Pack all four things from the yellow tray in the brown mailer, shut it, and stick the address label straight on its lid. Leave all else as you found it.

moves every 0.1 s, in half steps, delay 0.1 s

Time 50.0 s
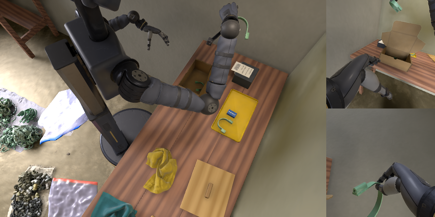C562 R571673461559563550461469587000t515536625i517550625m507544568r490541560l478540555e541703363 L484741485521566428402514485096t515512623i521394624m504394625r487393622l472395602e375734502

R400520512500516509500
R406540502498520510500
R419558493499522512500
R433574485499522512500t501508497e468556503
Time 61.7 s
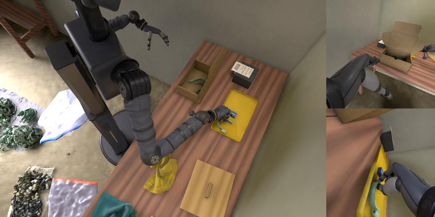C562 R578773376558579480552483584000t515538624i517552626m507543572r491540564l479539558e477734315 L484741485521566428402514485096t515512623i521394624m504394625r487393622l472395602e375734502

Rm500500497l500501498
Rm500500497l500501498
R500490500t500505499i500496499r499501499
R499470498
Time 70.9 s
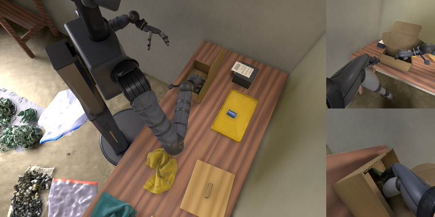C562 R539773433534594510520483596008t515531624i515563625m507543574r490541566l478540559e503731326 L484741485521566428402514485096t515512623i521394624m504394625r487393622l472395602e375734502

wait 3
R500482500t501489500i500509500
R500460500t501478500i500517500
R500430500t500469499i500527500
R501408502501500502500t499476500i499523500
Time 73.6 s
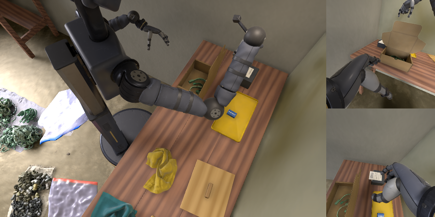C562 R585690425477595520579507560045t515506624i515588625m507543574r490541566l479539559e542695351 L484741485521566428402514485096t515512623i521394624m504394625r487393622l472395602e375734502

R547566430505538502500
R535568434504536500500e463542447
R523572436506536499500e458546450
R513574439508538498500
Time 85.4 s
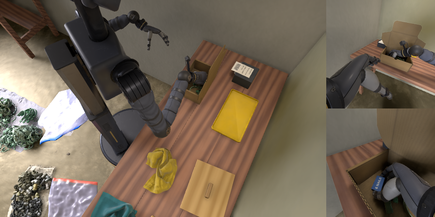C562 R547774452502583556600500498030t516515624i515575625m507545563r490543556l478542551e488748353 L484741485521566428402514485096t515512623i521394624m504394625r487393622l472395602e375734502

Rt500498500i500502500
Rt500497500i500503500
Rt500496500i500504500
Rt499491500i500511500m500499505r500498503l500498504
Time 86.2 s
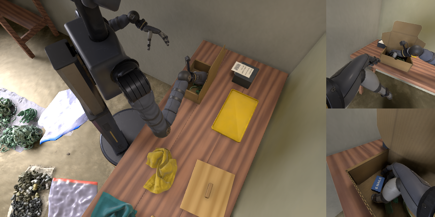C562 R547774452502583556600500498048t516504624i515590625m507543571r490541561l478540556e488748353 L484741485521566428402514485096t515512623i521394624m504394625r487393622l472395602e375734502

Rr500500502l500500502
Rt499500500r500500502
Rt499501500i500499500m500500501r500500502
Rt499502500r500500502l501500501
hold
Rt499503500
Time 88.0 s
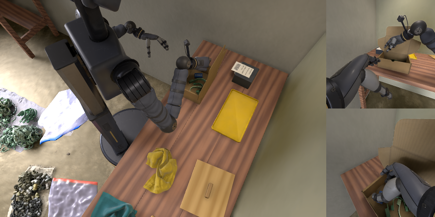C562 R546738454508579561600493496043t515507624i515587625m506544574r490541566l478539560e497746360 L483746476537567435408538487096t515512623i521394624m504394625r487393622l472395602e368737488

R507398505509498484500 L489508467510496481500
R499396489507498483500 L491508466511496483500
R485398481506498481500e538480521 L490506469512496485500
R476400476504496482500e539478518 L490506472510498485500
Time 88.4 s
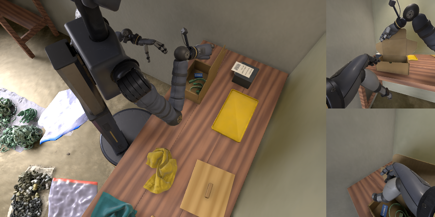C562 R547715456517572567598480496043t515507624i515587625m506544574r490541566l478539560e504742367 L481747469548566442415552488096t515512623i521394624m504394625r487393622l472395602e362737477

R477418478502496483500e533478519 L493504479508498489500
R483440484502496487500e525482516 L497502486505498493500
R489466492501498493500e515488510 L499500494503498496500
hold
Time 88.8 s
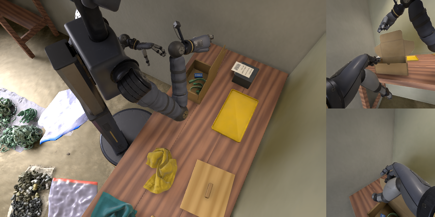C562 R543697451524568569595468498043t515507624i515587625m506544574r490541566l478539560e511738371 L480748464555565447420560490096t515512623i521394624m504394625r487393622l472395602e359737470

hold
R500502500
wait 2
Li501500500r500513502l500503502
Li502500500m501500500r501546492l502524507
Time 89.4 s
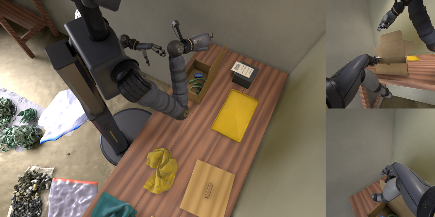C562 R542695451525568569594467498043t515507624i515587625m506544574r490541566l478539560e512737372 L480748464555565448420560490096t515512623i521394624m504394625r487393622l472395602e359736469

Lm502500500r502562468l506556494
Li502500500r502551450l507562466
Lr501522456l504538454
Lr501505477l502511463
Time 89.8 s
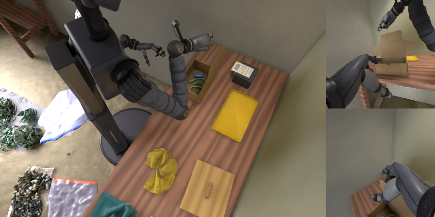C562 R542695451525568569594467498043t515507624i515587625m506544574r490541566l478539560e512737372 L480748464555565448420560490096t515512623i523394624m506394625r489456593l477450598e359736469

Ll500500487
Lr501500498l501500495
Rt500499500i500501500m500500502 Lr500500498
Rt500494501i502507501m499502516 Lr500500498
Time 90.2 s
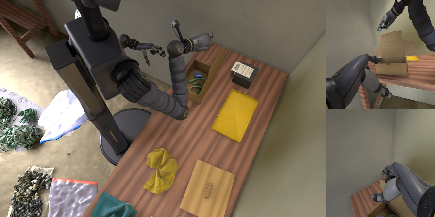C562 R542695451525568569594467498043t515507624i515587625m506544574r490541566l478539560e512737372 L480748464555565448420560490096t515512623i524394624m506394625r490460570l479461562e359736469

Rt500487500i506513500m499515536 Lr500500498l500500499
Rt500483499i507515499m500547547 Lr500500498l500500499
Rt500486498i506511498m501559534 Lr500500498
Ri504507498m501544514
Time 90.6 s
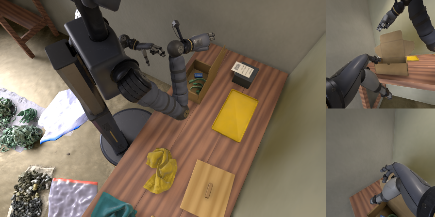C562 R542695451525568569594467498078t515492624i521601625m505570619r490541566l478539560e512737372 L480748464555565448420560490096t515512623i524394624m506394625r490460567l479461560e359736469

Ri502503499m501524501
hold
hold
R500492500 L500494500
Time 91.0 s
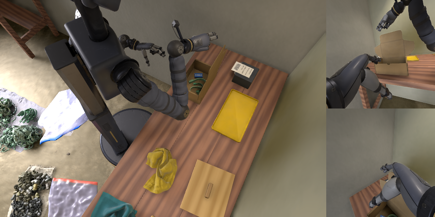C562 R542695451525568569594467498096t515488623i524606624m506605625r490541566l478539560e512737372 L480748464555565448420560490096t515512623i524394624m506394625r490460567l479461560e359736469

R500478500e504480503 L500480500e501482497
R500464500e500464500 L500464500e501464497
R499454498e501456502 L499454498e500456500
R499456498e502458504 L499456498e498458501
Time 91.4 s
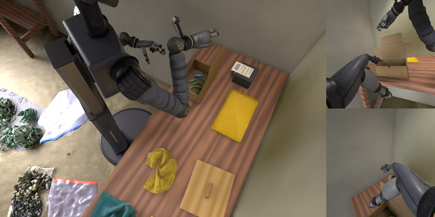C562 R542689451525568569594467498096t515487623i524606624m506606625r490541566l478539560e512733373 L480742464555565448420560490096t515512623i524394624m506394625r490460567l479461560e359732469

R500464500e498462496 L500464500e500460500
R501478502e495474491 L500478500e501470497
hold
L500500500
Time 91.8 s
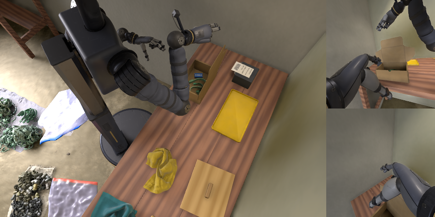C562 R542682451525568569594467498096t515487623i524606624m506606625r490541566l478539560e512725372 L480736464555565448420560490096t515512623i524394624m506394625r490460567l479461560e359724469

hold
hold
hold
B500500499
B500500495
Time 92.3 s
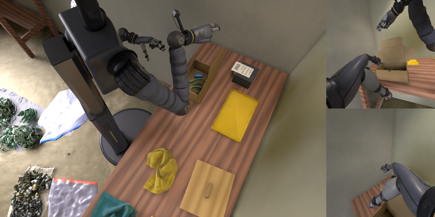C562 R542682451525568569594467498096t515487623i524606624m506606625r490541566l478539560e512725372 L480736464555565448420560490096t515512623i524394624m506394625r490460567l479461560e359724469

B500500489
B500500483
B500500478
R501500497 B500500473
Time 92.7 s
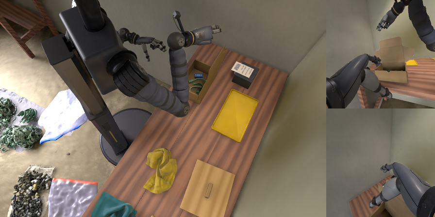C562 R544682447527568568594467495096t515487623i524606624m506606625r490541566l478539560e511725369 L482736463554565446420560492096t515512623i524394624m506394625r490460567l479461560e361724471

B500500467
B500500462
L502500499 B500500458
B500500453
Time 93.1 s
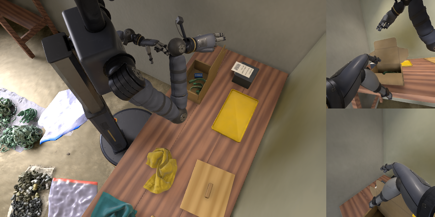C562 R547682435534568565593467486096t515487623i524606624m506606625r490541566l478539560e507725360 L487736456548565441420560500096t515512623i524394624m506394625r490460567l479461560e367724476

R499500498 B500500448
L499500498 B500500444
B500500440
B500500436
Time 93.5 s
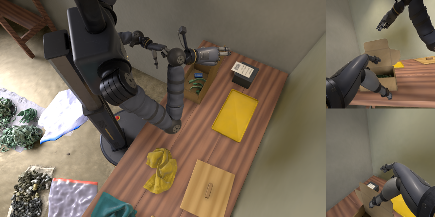C562 R550682414543568559590467472096t515487623i524606624m506606625r490541566l478539560e499725347 L495736445538565434421560513096t515512623i524394624m506394625r490460567l479461560e380724484

B500500433
B500500430
B500500427
R499500498 B500500424
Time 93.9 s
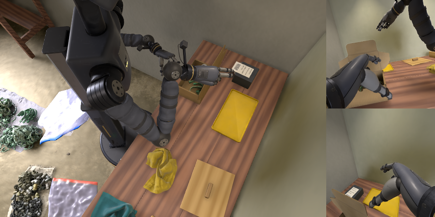C562 R550682388555568549582467454096t515487623i524606624m506606625r490541566l478539560e486725332 L501736429524565428425560529096t515512623i524394624m506394625r490460567l479461560e397724491

B500500422
B500500420
B500500418
B500500417
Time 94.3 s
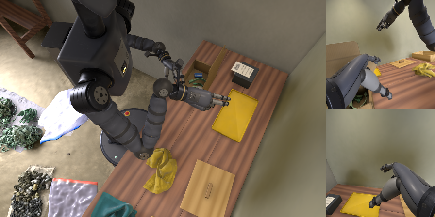C562 R542683357565568534569467435096t515487623i524606624m506606625r490541566l478539560e466725319 L505736409506565424434560546096t515512623i524394624m506394625r490460567l479461560e418724494

B500500416
B500500416
B500500416
B500500416
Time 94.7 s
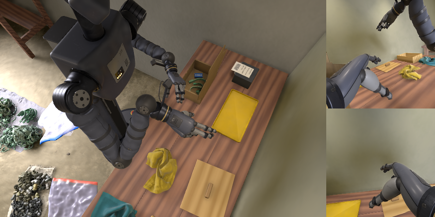C562 R526683328572568517550467420096t515487623i524606624m506606625r490541566l478539560e443725310 L503736387486565425448560561096t515512623i524394624m506394625r490460567l479461560e441724492

B500500416
B500500417
B500500419
B500500421
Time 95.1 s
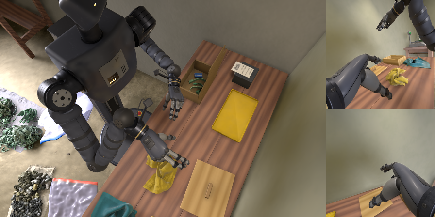C562 R502683303573568498528467410096t515487623i524606624m506606625r490541566l478539560e418725308 L496736367467565431466560573096t515512623i524394624m506394625r490460567l479461560e463724483

B500500423
B500500426
B500500429
B500500432
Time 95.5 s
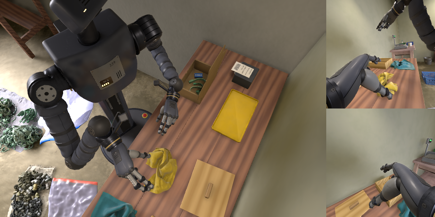C562 R476683287571568480505467406096t515487623i524606624m506606625r490541566l478539560e395725311 L485736350452565441484560579096t515512623i524394624m506394625r490460567l479461560e481724471

B500500435
B500500438
B500500442
B500500447
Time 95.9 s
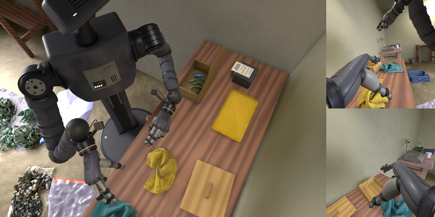C562 R451683278565568466486467407096t515487623i524606624m506606625r490541566l478539560e377725318 L473736338441565452500560580096t515512623i524394624m506394625r490460567l479461560e493724458

B500500452
R502500499 B500500457
B500500461
B500500466
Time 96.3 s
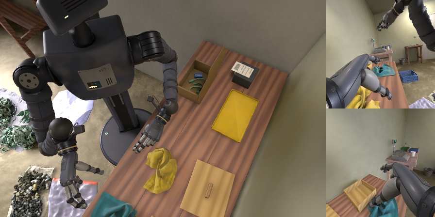C562 R431683275559568457472467410096t515487623i524606624m506606625r490541566l478539560e364725326 L462736331434565462513560579096t515512623i524394624m506394625r490460567l479461560e500724446

B500500471
R501498502 B500500476
B500500482
R503500501 L503500501 B500500488
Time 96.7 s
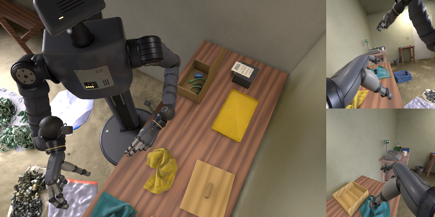C562 R419682274555568451464467413096t515487623i524606624m506606625r490541566l478539560e357725332 L455736327431565468520560578096t515512623i524394624m506394625r490460567l479461560e504724439

B500500493
B498500497
B492500500
B481500501
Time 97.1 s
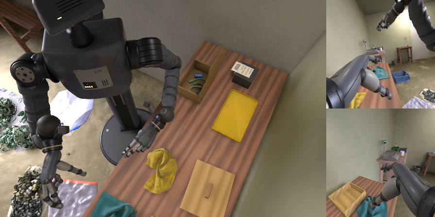C562 R416683275554568450461467414096t515487623i524606624m506606625r490541566l478539560e355725333 L453736327430565470522560577096t515512623i524394624m506394625r490460567l479461560e505724437

B470500500
B460500500
B452500500
B445500500
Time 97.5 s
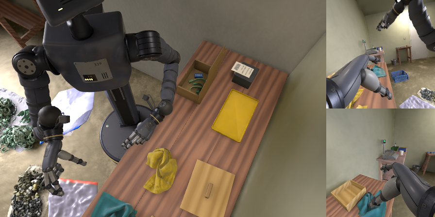C562 R415683286554568450461467414096t515487623i524606624m506606625r490541566l478539560e354725345 L451736338430565470522560577096t515512623i524394624m506394625r490460567l479461560e503724449

B440500499
B437500499
B435500500
B436500500
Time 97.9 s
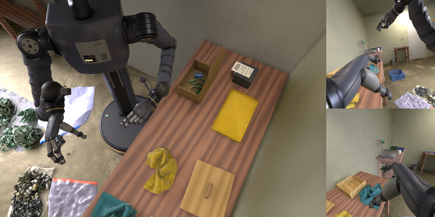C562 R410683313554568450461467414096t515487623i524606624m506606625r490541566l478539560e350725371 L447736365430565470522560577096t515512623i524394624m506394625r490460567l479461560e499724474

B438500500
B443500499
B449500499
B457500500
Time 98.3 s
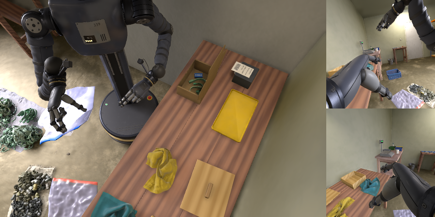C562 R406682341554568450461467414096t515487623i524606624m506606625r490541566l478539560e345725399 L443736392430565470522560577096t515512623i524394624m506394625r490460567l479461560e495724502

B466500500
B476500500
B486500500
B496500501
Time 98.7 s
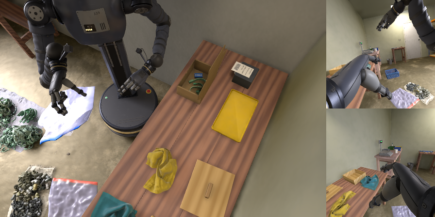C562 R404682356554568450461467414096t515487623i524606624m506606625r490541566l478539560e343725414 L440736408430565469522560577096t515512623i524394624m506394625r490460567l479461560e492724517

B501500507
B501500515
B500500524
R503498505 B500500531
